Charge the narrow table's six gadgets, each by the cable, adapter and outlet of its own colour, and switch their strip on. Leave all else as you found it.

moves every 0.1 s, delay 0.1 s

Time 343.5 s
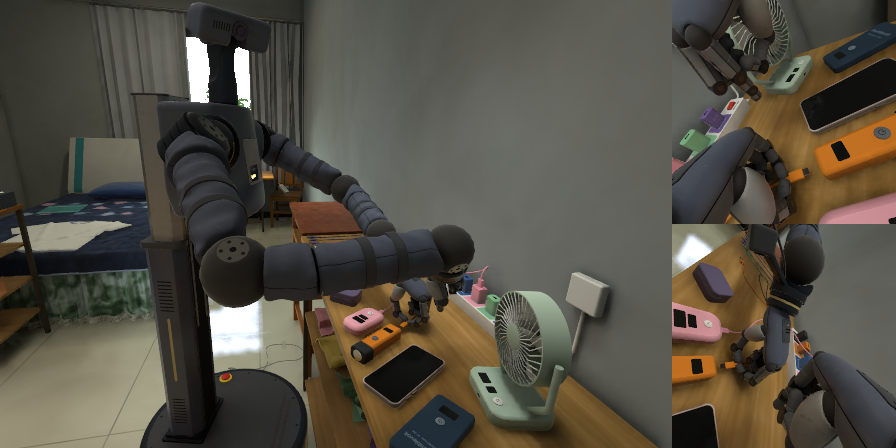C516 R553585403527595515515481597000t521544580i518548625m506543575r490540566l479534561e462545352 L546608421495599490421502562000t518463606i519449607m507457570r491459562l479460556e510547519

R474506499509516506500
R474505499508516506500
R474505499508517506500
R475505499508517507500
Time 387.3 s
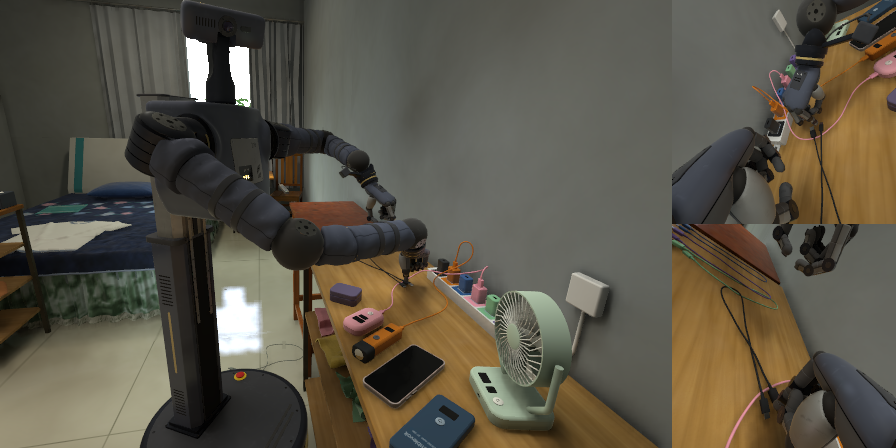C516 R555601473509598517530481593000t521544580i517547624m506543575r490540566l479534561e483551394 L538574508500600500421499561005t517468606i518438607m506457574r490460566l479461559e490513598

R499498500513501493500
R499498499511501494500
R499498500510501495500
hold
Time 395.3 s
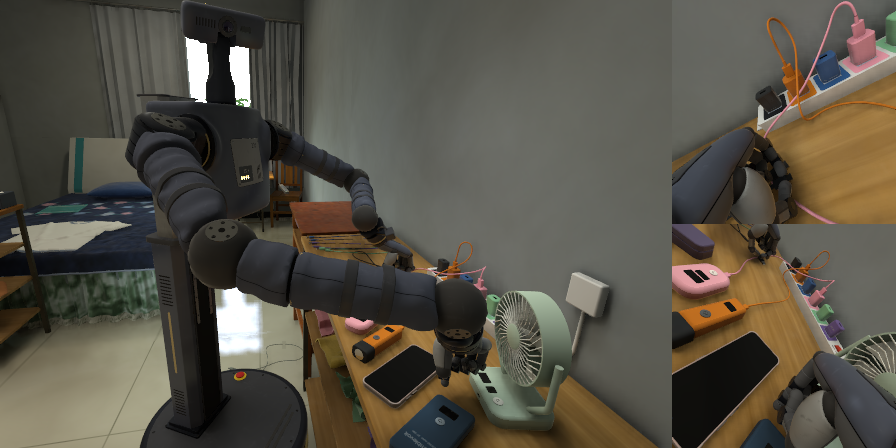C516 R550601370500600500553500585000t521544580i517547624m506543575r490540566l479534561e463541358 L551605477506599492408503462000t517466606i519445607m506457568r490460561l479460554e521545551

L502479494m500499498e506490496
L502487497
Li501503498r499499499
hold
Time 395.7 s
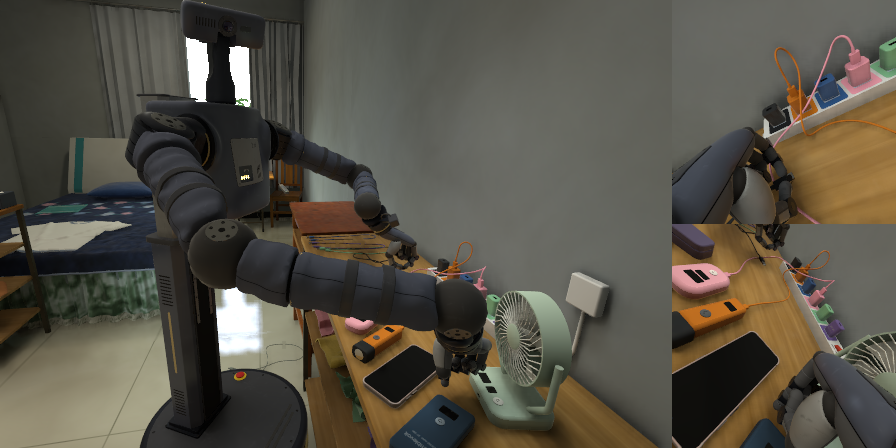C516 R550601370500600500553500585000t521544580i517547624m506543575r490540566l479534561e463541358 L552596475506599492408503462001t517466607i519445608m507456565r490459559l479459553e523541549

hold
L503497489498504499500
L507494477497507499500
L510492472497508499500
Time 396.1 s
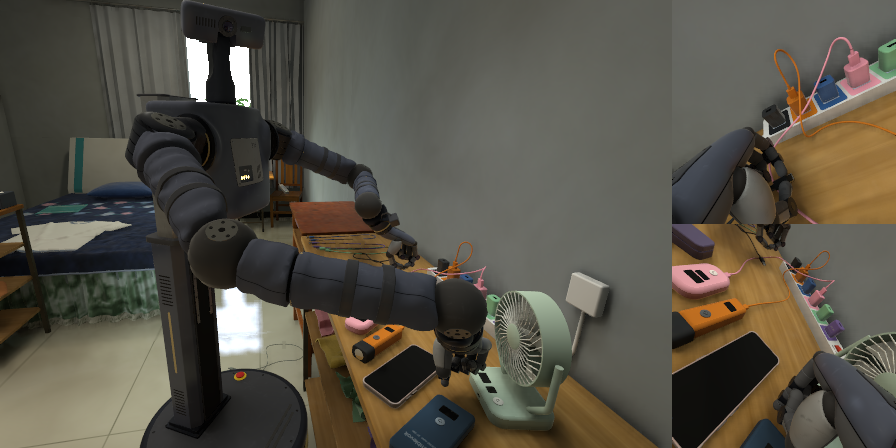C516 R550601370500600500553500585000t521544580i517547624m506543575r490540566l479534561e463541358 L553595472507599490406503465001t517466607i519445607m507456565r490459558l478459553e524541547

L510493471497508499500
L509492472496508499500
L509492472496508499500e505495486
L509492472497509499500e505494485
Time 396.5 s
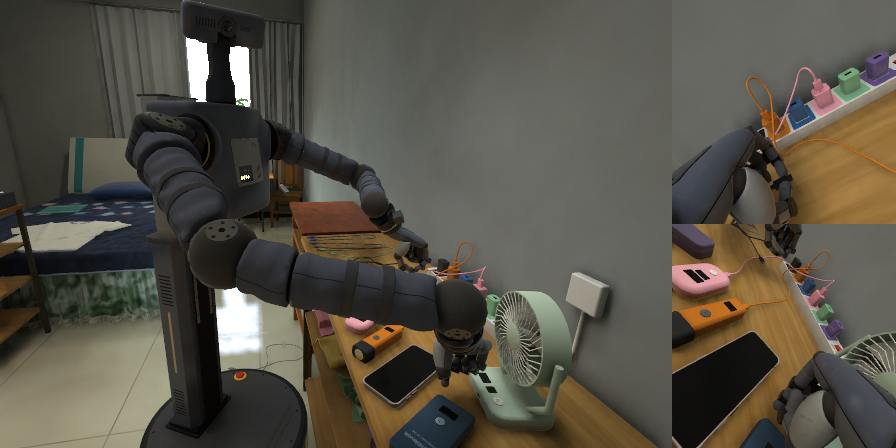C516 R550601370500600500553500585000t521544580i517547624m506543575r490540566l479534561e463541358 L557593461506599485403503475001t517466607i519445607m507456565r490459558l478459553e526540542

L510493472497509499500e504496486
L510493472496508500500e504496484
L509493472496508500500
L509493474497507499500
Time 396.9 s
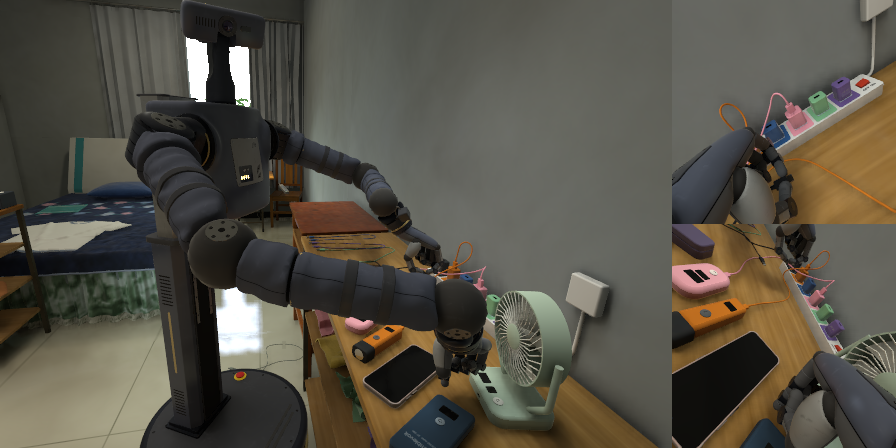C516 R550601370500600500553500585000t521544580i517547624m506543575r490540566l479534561e463541358 L562589447504598479401502489001t517466607i519445607m507456565r490459558l478459553e528538534

L508494478497506499500
L504496487498504499500
Lt501496497i500503499r500499500
L500500500
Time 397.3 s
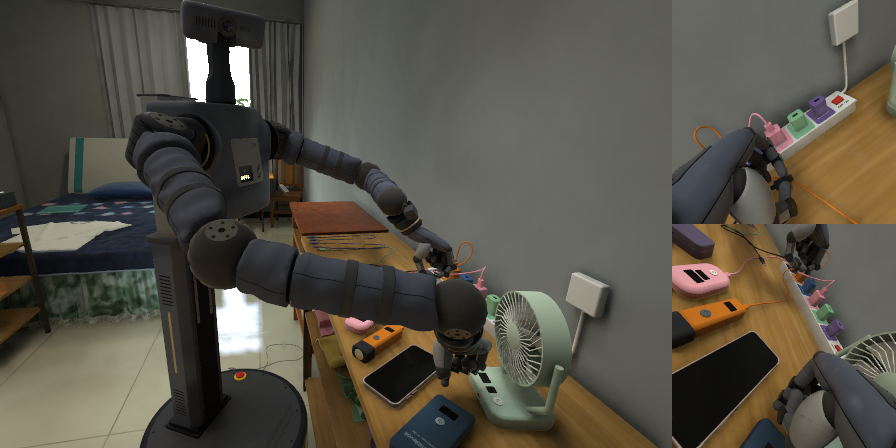C516 R550601370500600500553500585000t521544580i517547624m506543575r490540566l479534561e463541358 L564587439504597476400503496001t517466607i519445607m507456565r490459558l478459553e528538531

hold
hold
hold
L501502493501505500500
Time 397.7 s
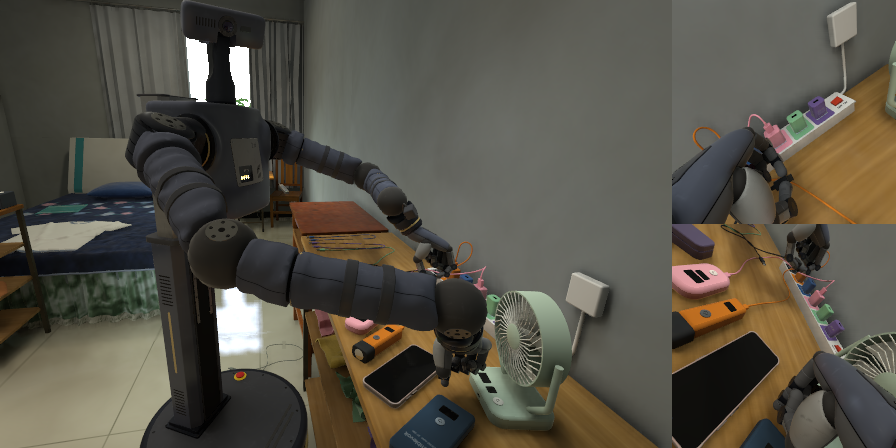C516 R550601370500600500553500585000t521544580i517547624m506543575r490540566l479534561e463541358 L564587439504597476400503496001t518466607i519445608m507456565r490458558l478459553e528538531

L503505486503510500500
L504506481504513499500
L503506480503514499500
L503506480503513499500
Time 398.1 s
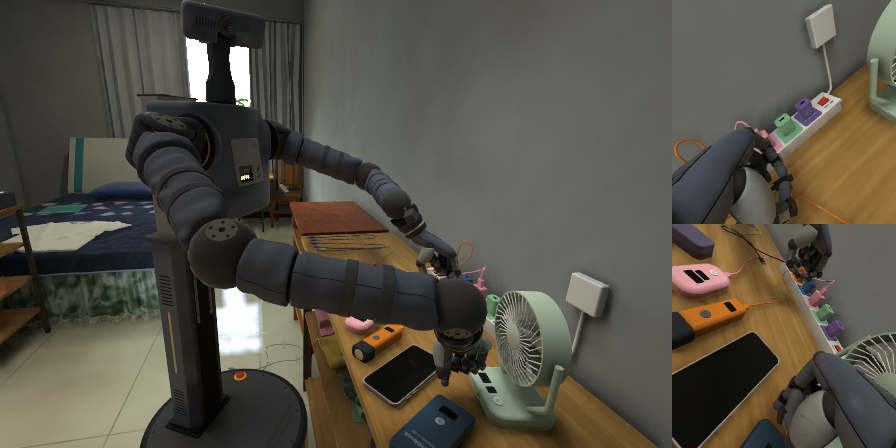C516 R550601370500600500553500585000t521544580i517547624m506543575r490540566l479534561e463541358 L565589434502598479400504508001t518466607i519445608m507456565r490458558l478459553e529537527

L503506481503513499500
L504505480503514499500e501494484
L504506480503514499500
L503506481503513499500t501495497
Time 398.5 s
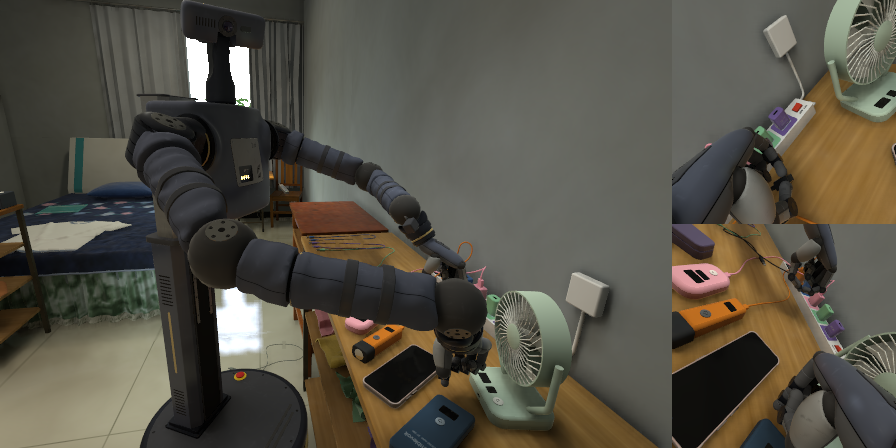C516 R550601370500600500553500585000t521544580i517547624m506543575r490540566l479534561e463541358 L567592426499599484404504529001t518466607i519445608m507456565r490458558l478459553e529536521

L501507482503513499500i500502499
L500507483502512499500
L498508484501511499500
L496509486501511499500
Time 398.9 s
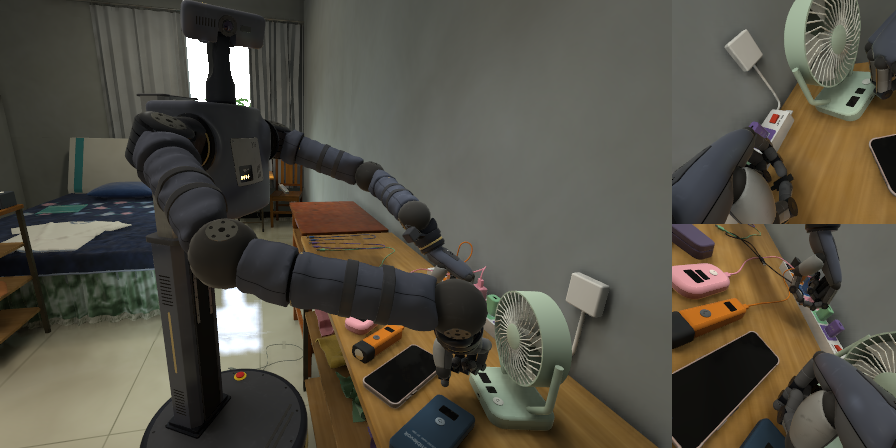C516 R550601370500600500553500585000t521544580i517547624m506543575r490540566l479534561e463541358 L568595417497599489413503548001t518466607i519445608m507456565r490458558l478459553e528536512

L495509488500510500500
L494509488500509500500
L493509488500509500500
L493509488500510500500
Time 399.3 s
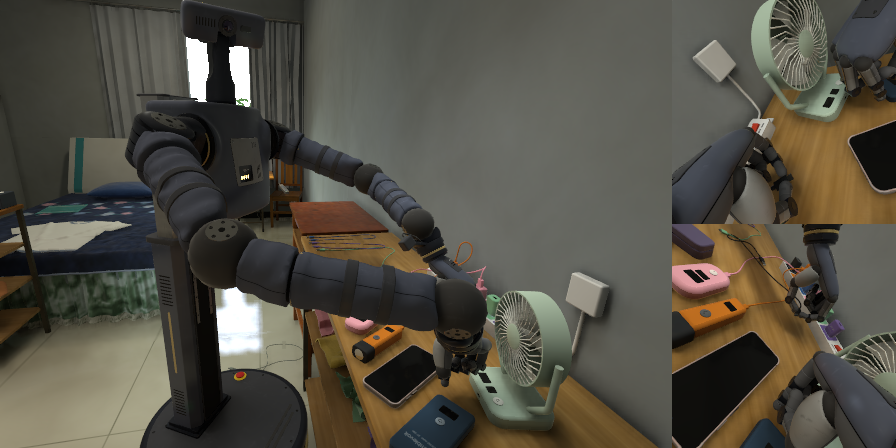C516 R550601370500600500553500585000t521544580i517547624m506543575r490540566l479534561e463541358 L566599412496599490420503559001t518466607i519445608m507456565r490458558l478459553e527537509

L494510489500510500500
L494510489500509500500
L494510489499508500500
L496512492499506500500e497502491
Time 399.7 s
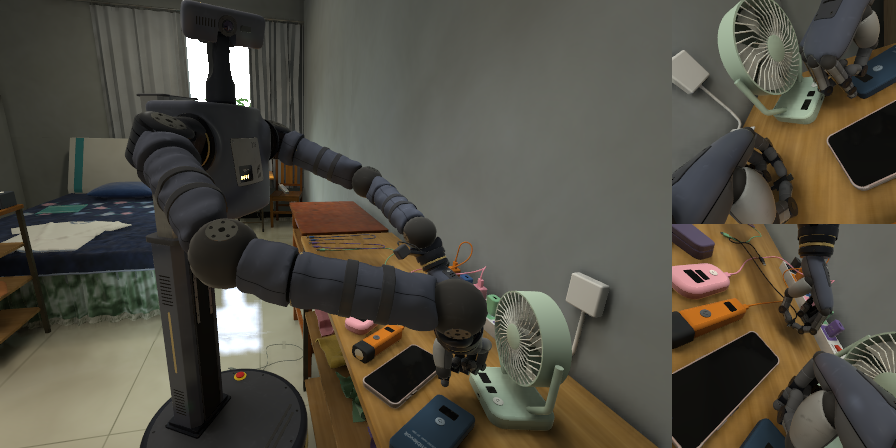C516 R550601370500600500553500585000t521544580i517547624m506543575r490540566l479534561e463541358 L563603407494599491430503571001t518466607i519445608m507456565r490458558l478459553e525539504

L498514496500503500500
L500514499
L499513500
L499508500
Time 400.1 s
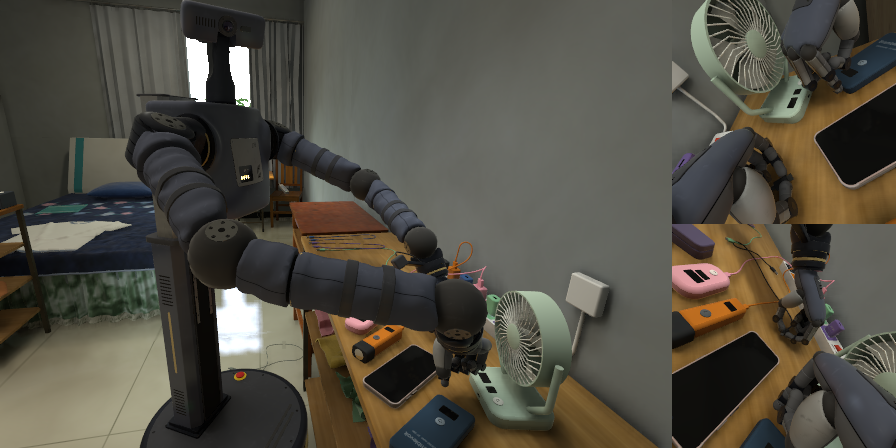C516 R550601370500600500553500585000t521544580i517547624m506543575r490540566l479534561e463541358 L562609405494599491433503574001t518466607i519445608m507456565r490458558l478459553e524540501

hold
Lt500495497i501504499
Lt500494497i501505499m500500499r500500499l500499499
Li501505498m500500498r500499498
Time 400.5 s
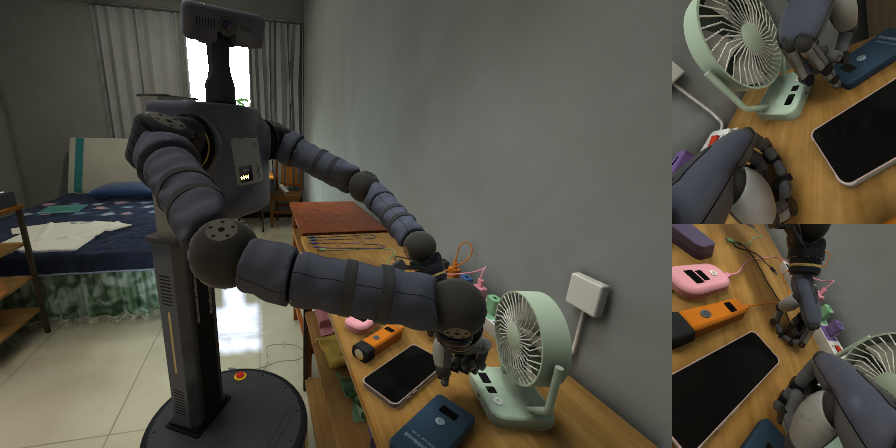C516 R550601370500600500553500585000t521544580i517547624m506543575r490540566l479534561e463541358 L562610405494599491433503574001t518466606i519445607m507456565r490458558l478459553e523541501

Lt501493496i501506497
Ll500500499
Lt501492495i501507497m500499499
Lt500494497i500505498
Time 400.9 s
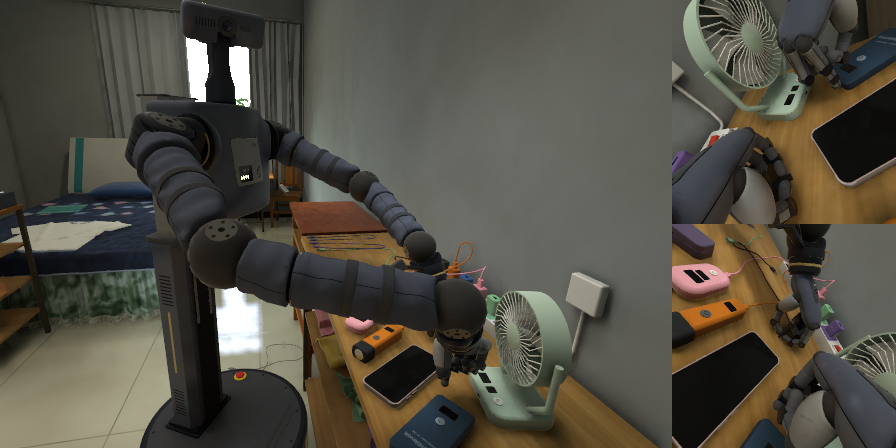C516 R550601370500600500553500585000t521544580i517547624m506543575r490540566l479534561e463541358 L562610405494599491433503574000t518466606i519445607m507456563r490457556l478458551e523541501

Lt500498499i500502499m500500501
Lt500501500i500499500m500501501l500500501
Lt500503500i500498500
Lt500505501i500496500
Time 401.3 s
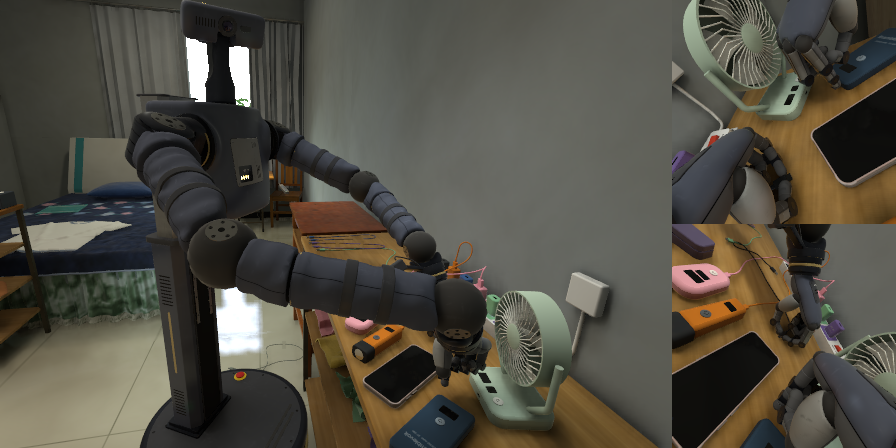C516 R550601370500600500553500585000t521544580i517547624m506543575r490540566l479534561e463541358 L562610405494599491433503574002t518466606i519444607m507456564r490457556l478458552e523541501

Lt500505501i500494500r500500501
Lt500506502i499492500m500501505r500500503l500500502
Lt500506501m500500506r500502506l501502505
Lt500505500m500500506r500501503l501501503
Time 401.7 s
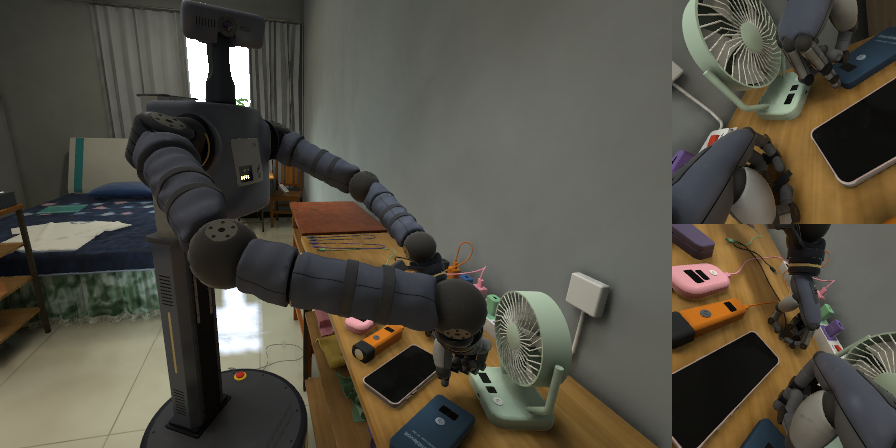C516 R550601370500600500553500585000t521544580i517547624m506543575r490540566l479534561e463541358 L562611405494599491433503574009t518471607i518437607m507456566r490457558l477459553e523541501

Lm500500506r500503504l502503504
Lr500502504l501501503
Lt499501500l501501503
Lr500500502
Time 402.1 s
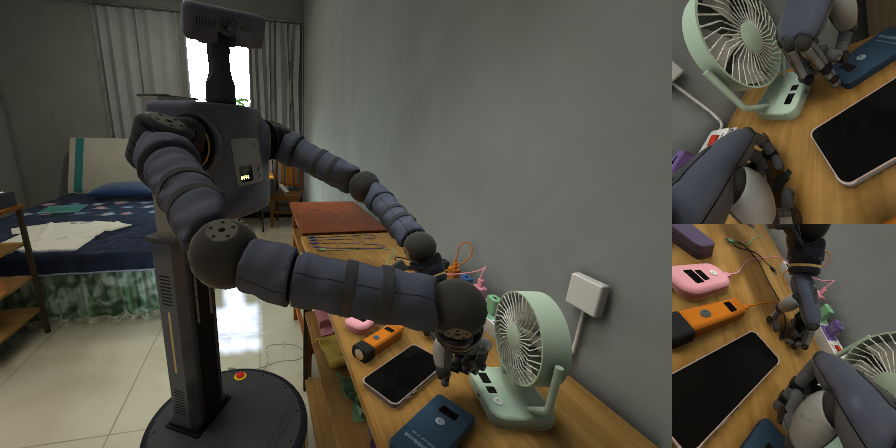C516 R550601370500600500553500585000t521544580i517547624m506543575r490540566l479534561e463541358 L562611405494599491433503574014t518474606i518435607m507457573r490460564l479461558e523541501

Lr500499502l500500501
L501498501t500500501m500500501l500500501
L502491502
L504485504t500498500
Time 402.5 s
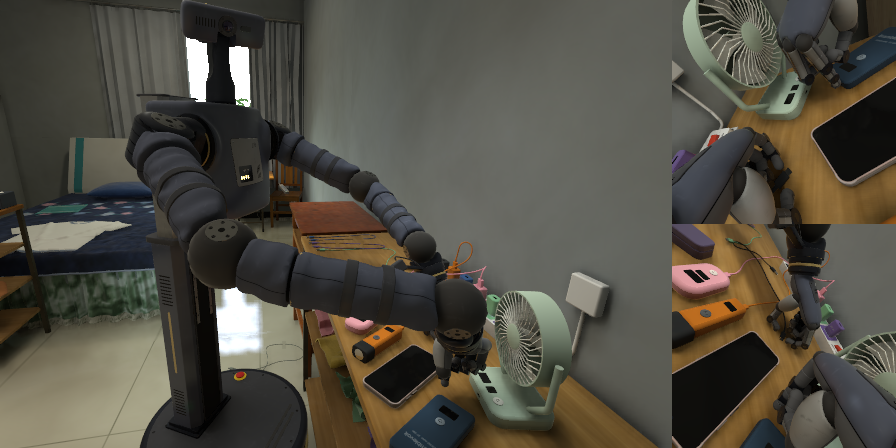C516 R550601370500600500553500585000t521544580i517547624m506543575r490540566l479534561e463541358 L562610405494599491433503574014t517475606i518435607m507457574r490460566l479461559e523541501

L507486509t500497500
L509491512
L507496508
L502498502
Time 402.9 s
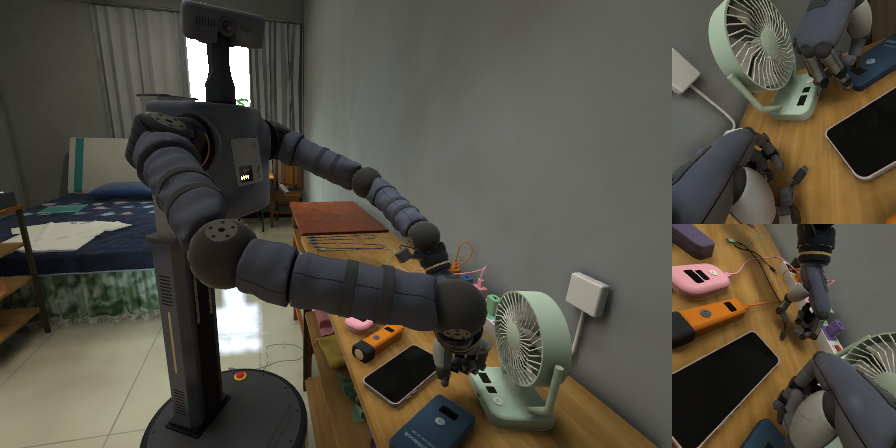C516 R550601370500600500553500585000t521544580i517547624m506543575r490540566l479534561e463541358 L565605409494599491433503574011t517472607i518435607m507457574r490459566l479461560e526539505

hold
hold
L500501501500495500500
L500502501500491500500
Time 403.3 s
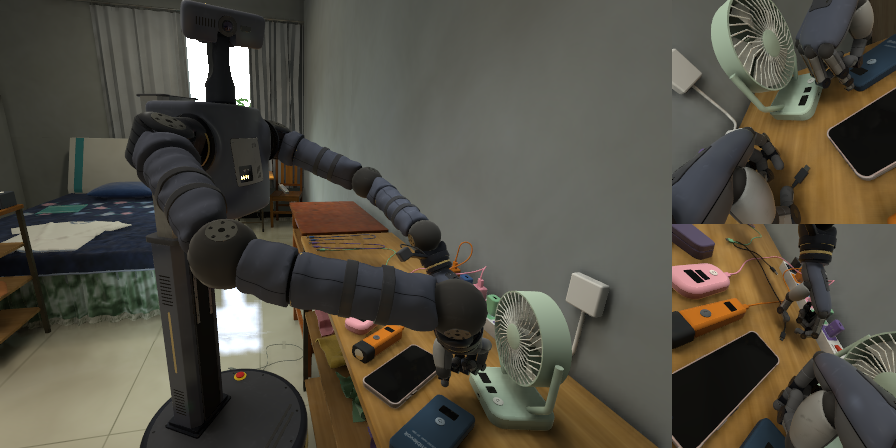C516 R550601370500600500553500585000t521544580i517547624m506543575r490540566l479534561e463541358 L565605409494599491432503574011t517472607i518435607m507457574r490459566l479461560e526539505

L499503500500489500500
L498502500500489500500
L498502500500489500500
L499503500500489500500
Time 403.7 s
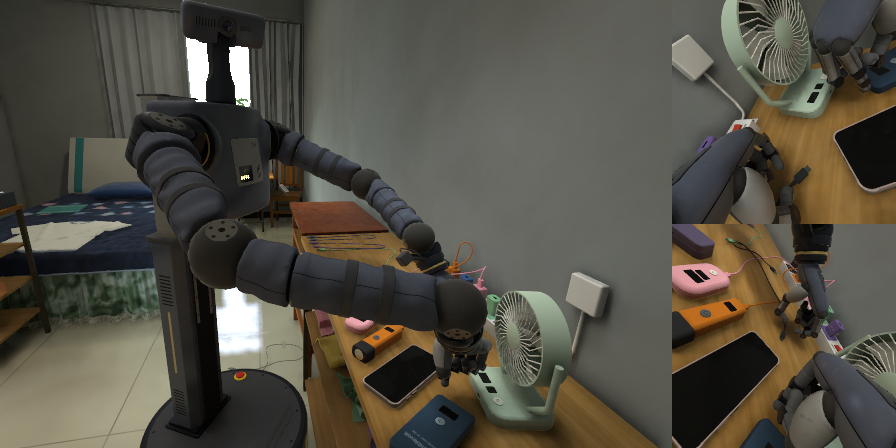C516 R550601370500600500553500585000t521544580i517547624m506543575r490540566l479534561e463541358 L565606409496599490421503562011t517472607i518435607m507457574r490459566l479461560e525540505

L499503500500489500500
L498502500500489500500
L498504500500490499500e498501495
L499506501500492499500
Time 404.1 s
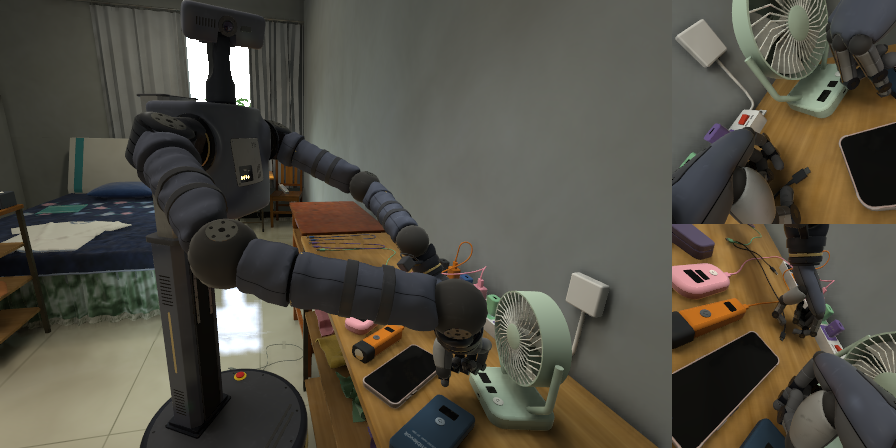C516 R550601370500600500553500585000t521544580i517547624m506543575r490540566l479534561e463541358 L564607409497599489412503548011t517472607i518435607m507457574r490459566l479461560e524542503

L500508501500495500500
L500510500
L499508500
L500504500
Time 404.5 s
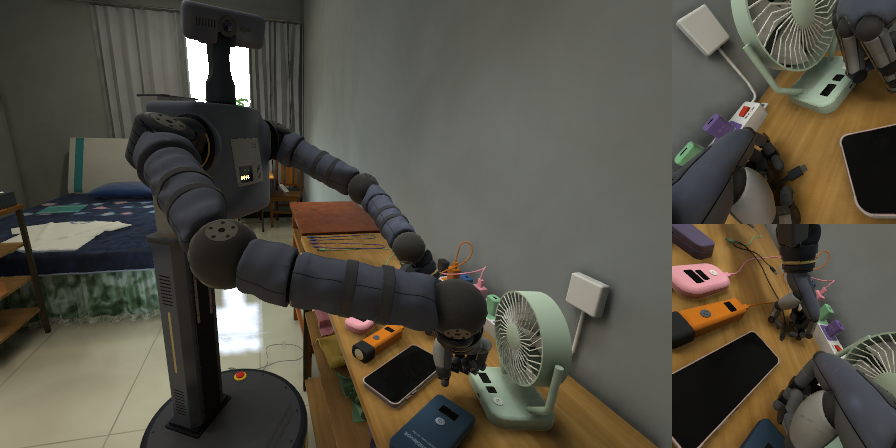C516 R550601370500600500553500585000t521544580i517547624m506543575r490540566l479534561e463541358 L564611409498599489410503543011t517472606i518435607m507457574r490459566l479461560e523543501

L500503501
hold
hold
Lt501498501i500504501
Lt500497501
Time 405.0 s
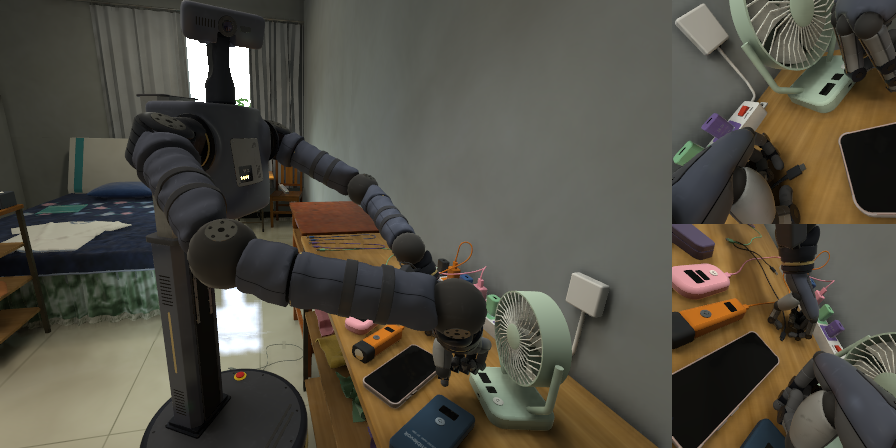C516 R550601370500600500553500585000t521544580i517547624m506543575r490540566l479534561e463541358 L564611409498599489410503543010t517471606i518435607m507457574r490459566l479461560e522543501

Li500505500
Lt501497500i501506499
L501503500t501497500i501506500
Li501505500
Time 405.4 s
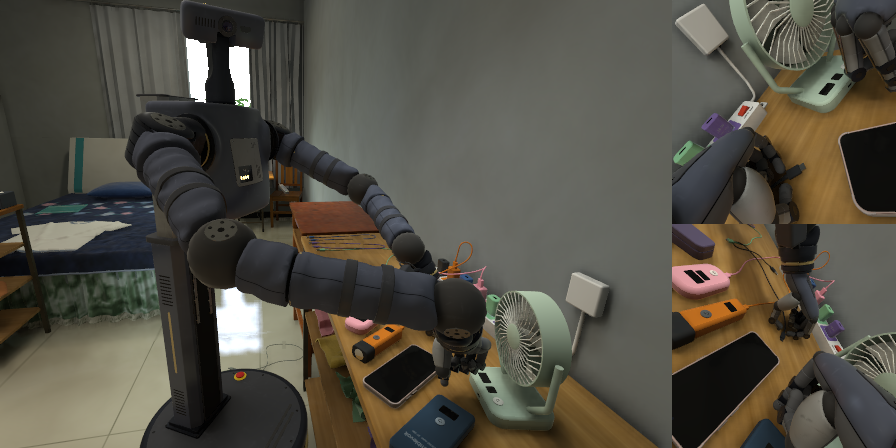C516 R550601370500600500553500585000t521544580i517547624m506543575r490540566l479534561e463541358 L564611409498599489410503543004t517468606i518441608m507457574r490459566l479461560e522543501

Lt500497501i500505500
Lt500497501i501505500
Lt500497501
Lt500497500i500503500
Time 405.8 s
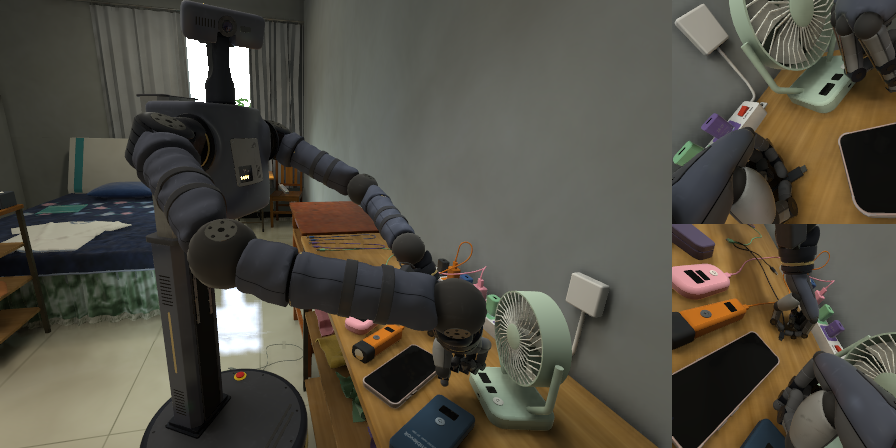C516 R550601370500600500553500585000t521544580i517547624m506543575r490540566l479534561e463541358 L564611409498599489410503543000t518465606i519447608m507457574r490459566l479461560e522543501

Lt500501500i499500500
Lt500497499i500504498m500500499r500500499l500500499
Lm500500497r500500498l500499498
Lr500500497
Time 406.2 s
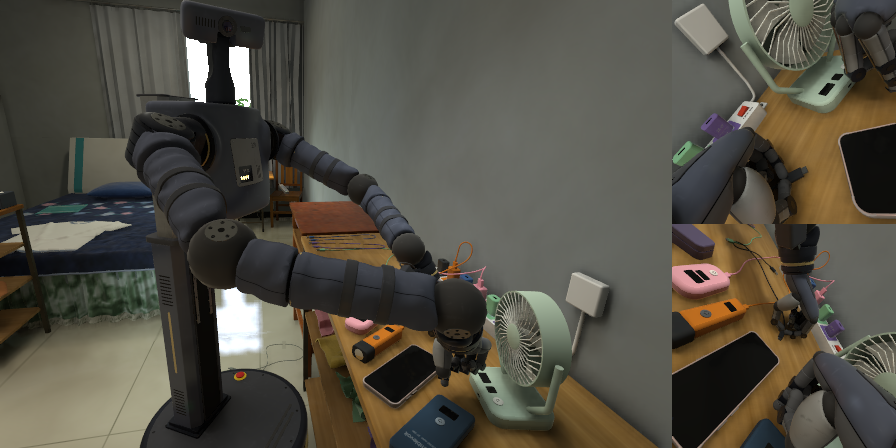C516 R550601370500600500553500585000t521544580i517547624m506543575r490540566l479534561e463541358 L564611409498599489410503543000t518464606i519449607m507457573r490459565l479461559e522543501

Li501504498m500500497r500500497l500499498
hold
hold
Lt500496499l501500499
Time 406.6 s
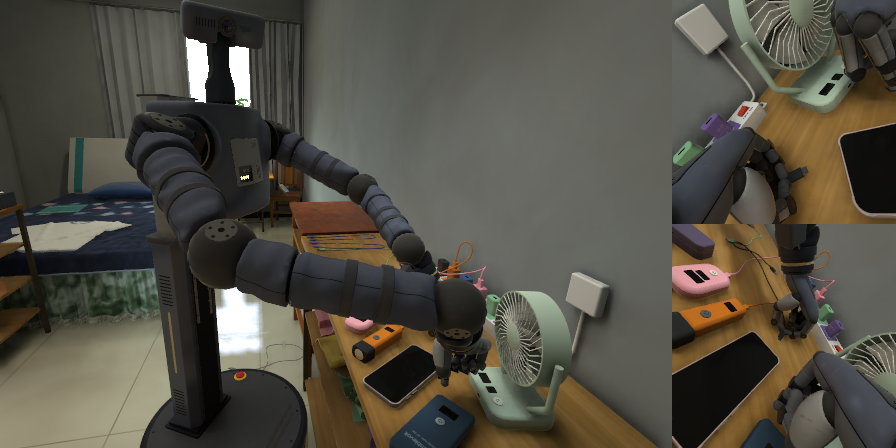C516 R550601370500600500553500585000t521544580i517547624m506543575r490540566l479534561e463541358 L564611409498599489410503543000t518464606i520449607m507457570r490459563l478460557e522543501

Lt501495498i501505497m500500499r500499499
hold
Lt501494497i501506496m500500498r500499498l500500499
hold
Lt500492497i500507496m500500498r500500498l500500498
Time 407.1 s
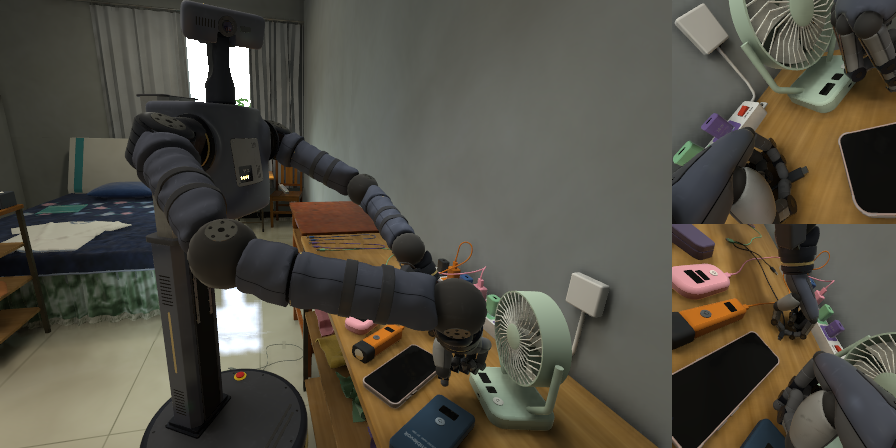C516 R550601370500600500553500585000t521544580i517547624m506543575r490540566l479534561e463541358 L564611409498599489410503543000t518464606i521449607m507457569r490459561l479460556e522543501

L500500501
L500497501t500491496i499508495m500499498
L501494501t501490495i500509494r500499499l500499499
L501492500
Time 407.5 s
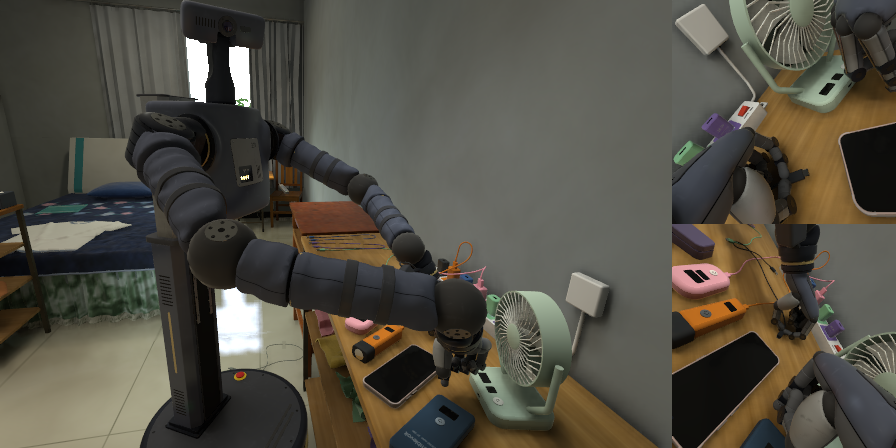C516 R550601370500600500553500585000t521544580i517547624m506543575r490540566l479534561e463541358 L564610409498599489410503543000t517464606i522449608m507456567r490459560l479460554e523543501

Lt502488494i501510493m500500499r500499498l500499499
hold
Lt502487493i503512492m500500498l500500499
hold
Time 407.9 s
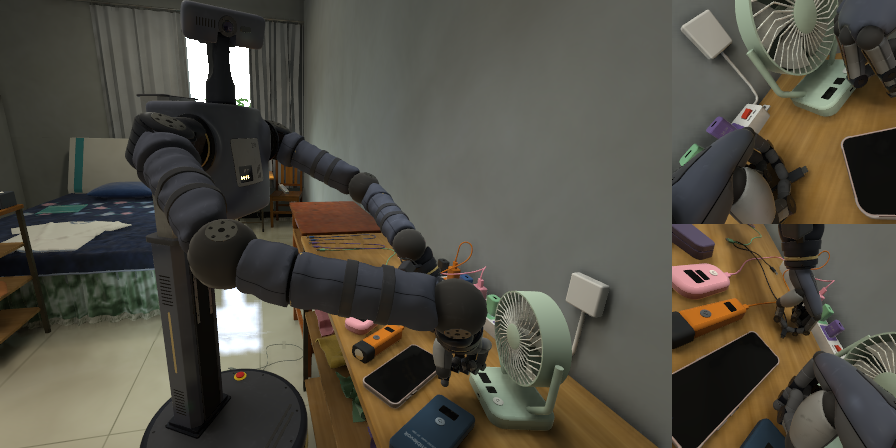C516 R550601370500600500553500585000t521544580i517547624m506543575r490540566l479534561e463541358 L564608409498599489410503543000t517463606i519449608m507456566r490458558l478459553e523542502

hold
L499500499500503500500t502485492i503513491m500500499r499499498l500499499
L498501498500505500500
L498501497500506500500
